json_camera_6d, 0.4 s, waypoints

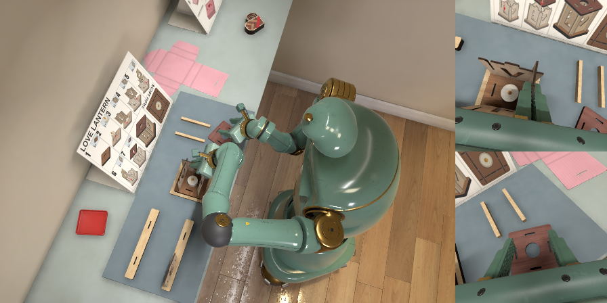R -1 -94 1612, -57 -10 81, 63 -68 36, 54. L -117 45 1510, -61 14 78, 29 -87 39, 3. Camera 2299, 4 -43 -90
{"right": {"position": [-0.001, -0.094, 1.612], "rotation": [-0.520, -0.723, -0.456, 0.633, -0.684, 0.363], "gripper": 0.054}, "left": {"position": [-0.117, 0.045, 1.510], "rotation": [-0.737, -0.463, -0.492, 0.292, -0.875, 0.387], "gripper": 0.003}}

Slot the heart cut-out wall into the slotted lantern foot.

{"right": {"position": [0.000, -0.094, 1.613], "rotation": [-0.520, -0.723, -0.456, 0.633, -0.684, 0.363], "gripper": 0.054}, "left": {"position": [-0.118, 0.045, 1.515], "rotation": [-0.734, -0.481, -0.479, 0.293, -0.861, 0.416], "gripper": 0.000}}
